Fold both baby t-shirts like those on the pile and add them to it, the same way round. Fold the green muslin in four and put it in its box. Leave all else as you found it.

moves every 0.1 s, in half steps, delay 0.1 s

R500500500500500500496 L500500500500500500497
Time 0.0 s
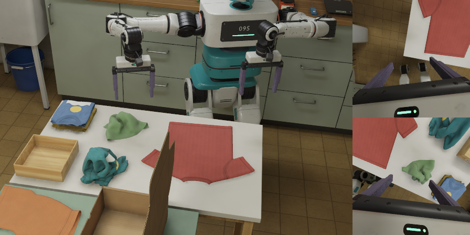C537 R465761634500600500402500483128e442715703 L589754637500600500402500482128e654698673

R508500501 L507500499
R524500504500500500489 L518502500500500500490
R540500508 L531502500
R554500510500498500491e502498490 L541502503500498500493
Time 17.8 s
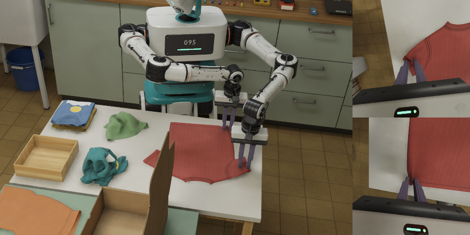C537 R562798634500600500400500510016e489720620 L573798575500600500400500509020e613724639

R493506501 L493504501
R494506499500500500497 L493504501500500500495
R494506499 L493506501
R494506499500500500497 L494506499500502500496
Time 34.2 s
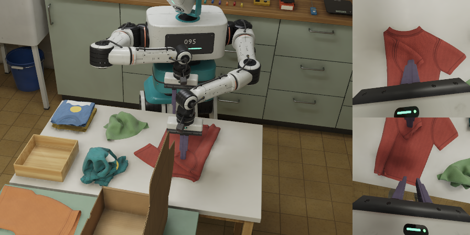C537 R511779634500600500400500509033e438705618 L515796585500600500400500509000e575725630

L499470514
L500468518
L502472519500500500510
L504476517502500499507
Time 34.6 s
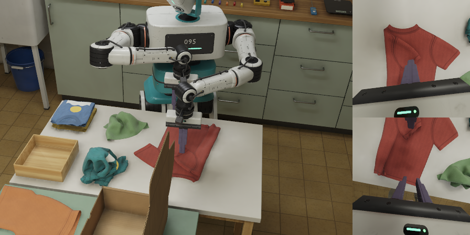C537 R511779634500600500400500509033e438705618 L514791589500600499400500510000e577723630

L506478516503500500509
L510480518
L514480517500500500512
L514482517
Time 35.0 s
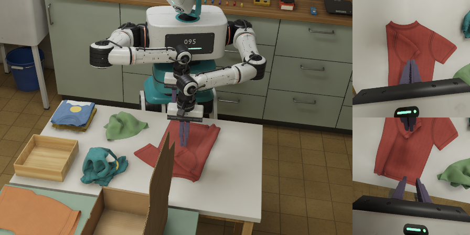C537 R511779634500600500400500509033e438705618 L516786592500600500400500509004e581720630

L517482517500500500503e527482504
L522484518
L525486518502500499503
L525486518
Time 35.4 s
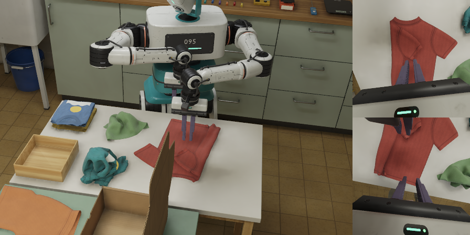C537 R511778634500600500400500509033e438705618 L520782596500600499400500510015e586717631

L524488517501500502500
L521492513
L519494510
L511496507
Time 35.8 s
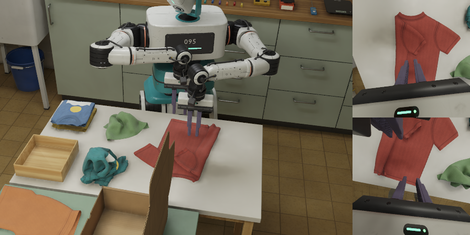C537 R511779634500600500400500509033e438705618 L525779600499600500400499510018e593716632

L504498502502500499503
hold
hold
hold
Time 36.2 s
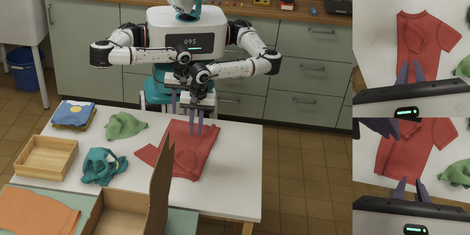C537 R511779634500600500400500509033e438705618 L526779600500600500400500510018e594716632

L500500500500500500503
hold
hold
R481494502500506500500e478488508 L511500504500502500500
R460486505499510498500 L520498509500504500500
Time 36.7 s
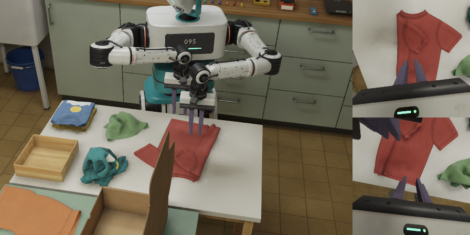C537 R511779634500600500400500509033e438705618 L526779600500600501400500510021e594716632

R440480505499516498500 L527496514498508501500
R426476504500522500500 L532496517500510500503
R422478499501524502500 L532498526500512500500
R425480497501526502497 L525498531500512500505
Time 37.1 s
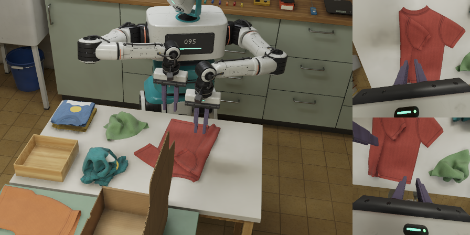C537 R499775635501600499402501521033e425703623 L532778603500600500401500515021e600716634

R435486494501526502500 L521498535500512500500
R447492486500526500500 L513498538502512499500
R459498472498524501500 L503500544502508499500
R467502457500522503500 L492500550500504500500
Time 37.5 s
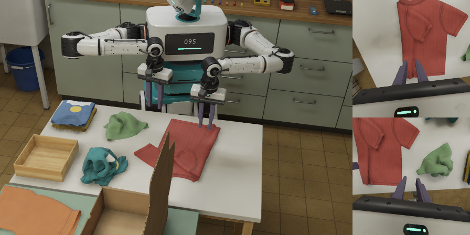C537 R485771633501600500408501540030e409704633 L537777610499600500403500524026e607717636

R472508438501520502500 L479502559e497490500
R473512423500520500500 L468504565e485488494
R473516416498520501500 L458504566502500499500e469498487
R478518417498520501500 L453504562e460502483
